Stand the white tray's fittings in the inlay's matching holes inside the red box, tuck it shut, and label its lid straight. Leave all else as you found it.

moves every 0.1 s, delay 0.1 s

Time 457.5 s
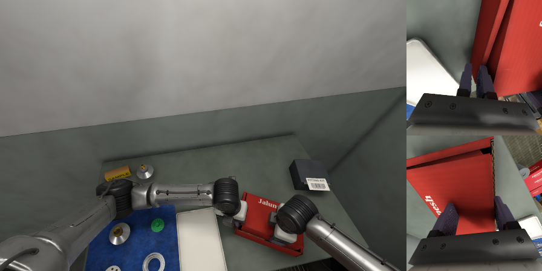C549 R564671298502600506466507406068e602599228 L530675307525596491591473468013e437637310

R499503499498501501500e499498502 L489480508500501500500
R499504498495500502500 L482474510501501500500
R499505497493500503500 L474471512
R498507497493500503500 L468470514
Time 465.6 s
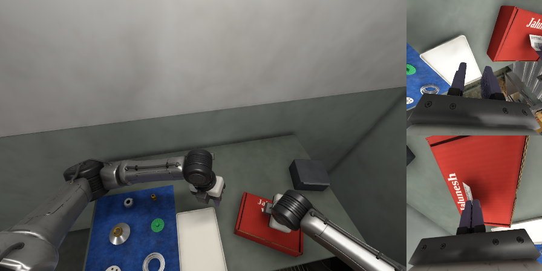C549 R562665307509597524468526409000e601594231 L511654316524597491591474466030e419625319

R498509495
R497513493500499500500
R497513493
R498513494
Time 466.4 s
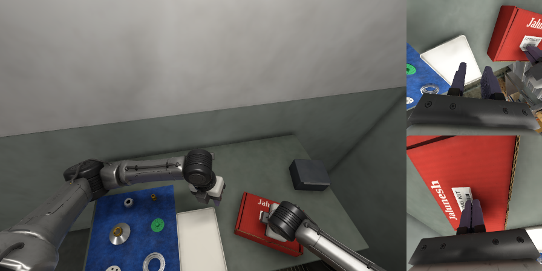C549 R561674303509597525469526409000e601600229 L511654316524597491591474466030e419625319

R500504499
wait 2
R500502499500500500510
R500500499
hold
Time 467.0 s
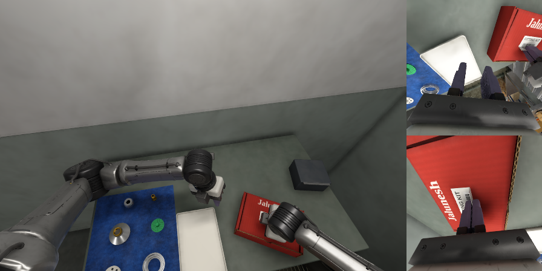C549 R561674303509596525469527409001e601600229 L511654316524597491591474466030e419625318

R500500500
hold
R500500500499500501500
R499500499495500502500
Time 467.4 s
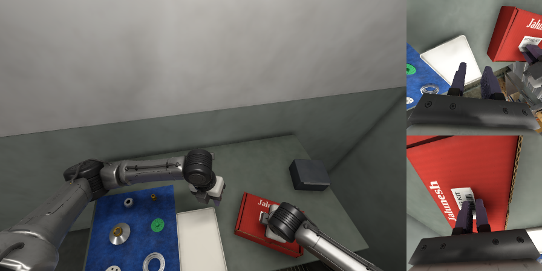C549 R561674303509597525469526409010e601600229 L511654316524597491591474466030e419625318

R499501498491500503500
R499501497487500504500
R499501495485500505500e492496512
R497500493490500504500
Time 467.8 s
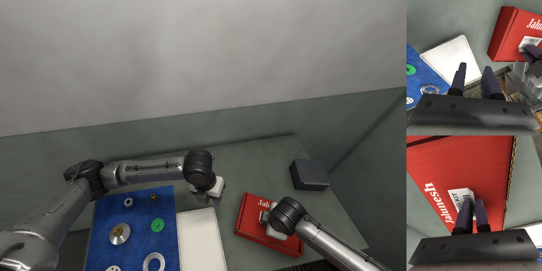C549 R560675302504599510468510406010e598599233 L511654316524597492591474466030e419625319

R497500492496500502500
R499501494
hold
R500500500
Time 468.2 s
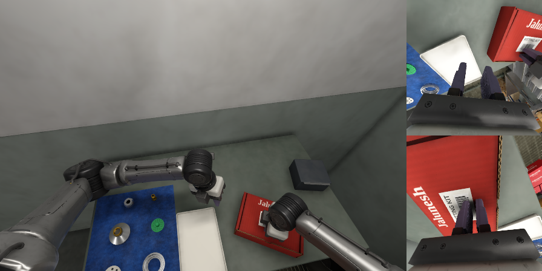C549 R560675299501600503467503406010e598599232 L511654316524597491591474466030e419625319

hold
R499500501
R498498506
R496497512
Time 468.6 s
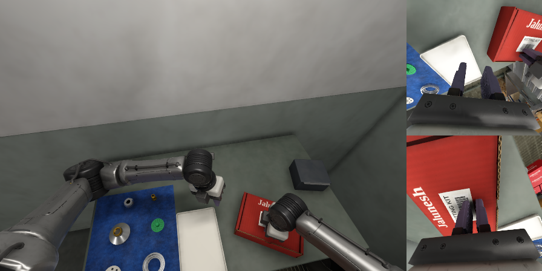C549 R559675300501600503467504406010e598599233 L511654316524597491591474466030e419625319

R494499518500499500500
R493502519
R495505512
R498507504
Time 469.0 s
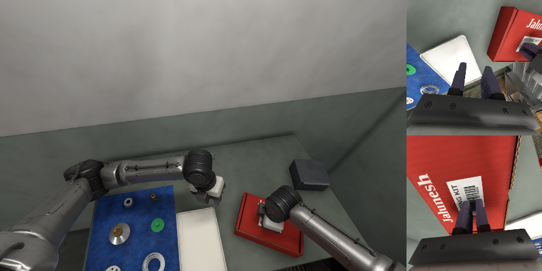C549 R557675307501600503468503405010e593600238 L511653316524597492591474466030e419625318

hold
R501503499
R502500499
R505496498
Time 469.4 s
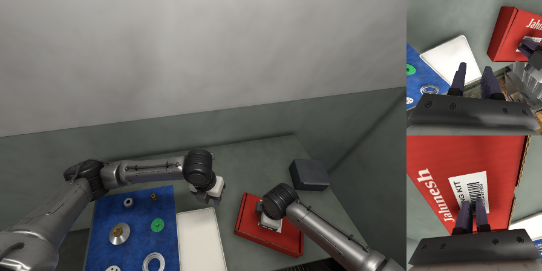C549 R557675307501600503468504405010e592600238 L511654316524597492591474466030e419625318

R513495495
R520497493
R521502493
R516504495
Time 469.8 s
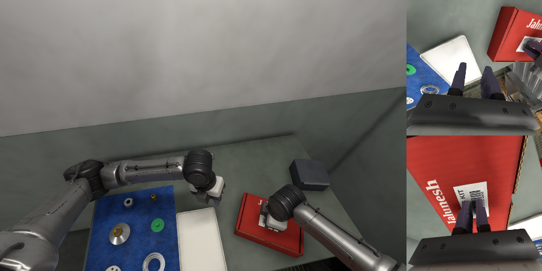C549 R563674305501600503468504405010e596599234 L511653316524597491591474466030e419625319

R509505497
R502505499
R500504500
hold
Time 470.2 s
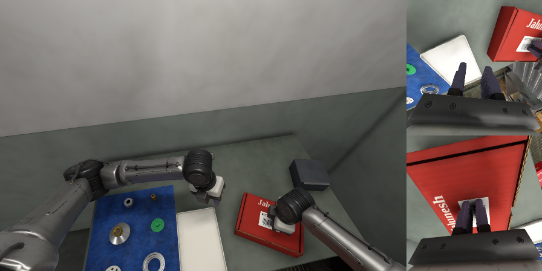C549 R566675304501600503468504405010e597600233 L511654316524597491591474466030e419625319

hold
R500496499
R502486498500500500540e505490500
R509472494500500500540e513481494
R519463488499500500540e521476484
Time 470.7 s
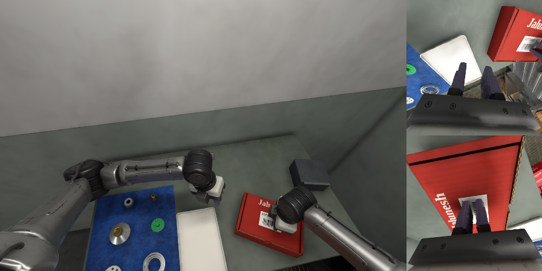C549 R567669303501600503468504405010e600595232 L511654316524597491591474466030e419625318

R529465480499501501540e525477477
R534470474498501501540
R536474473498501501540
R535475475498501500540
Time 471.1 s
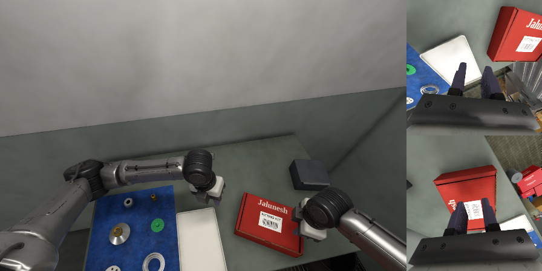C549 R581656293500600501467501406038e611587220 L511654316524597491591474466030e419625319

R527482481499501500540
R517488488499500500540
R507495495499500500534
R502498499
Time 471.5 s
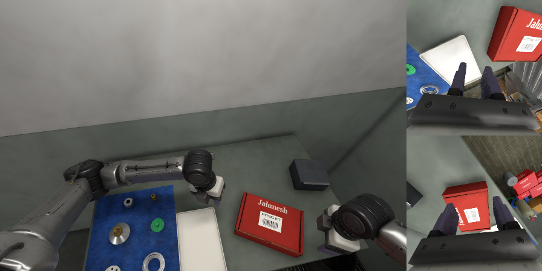C549 R590650287500600500466500406074e615583212 L511654316524597491591474466030e419625319

hold
hold
hold
hold
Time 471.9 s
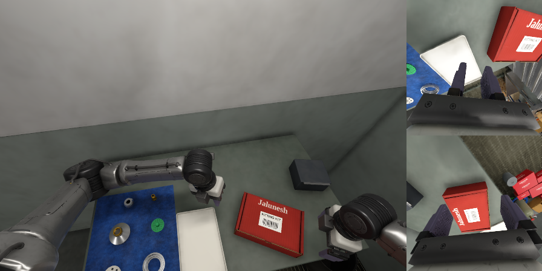C549 R590650287500600500466500406090e616583212 L511654316524597491591474466030e419625319

hold
hold
hold
hold
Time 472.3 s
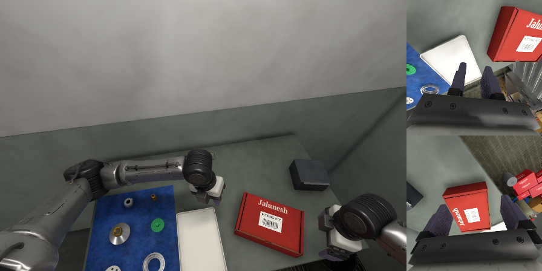C549 R590650287500600500466500406090e615583213 L511654316524597491591474466030e419625319

hold
hold
hold
hold
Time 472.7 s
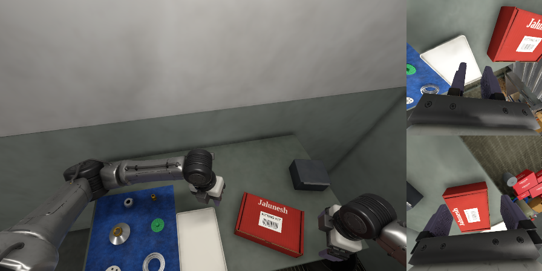C549 R590650287500600500466500406090e615583213 L511654316524597491591474466030e419625319

done
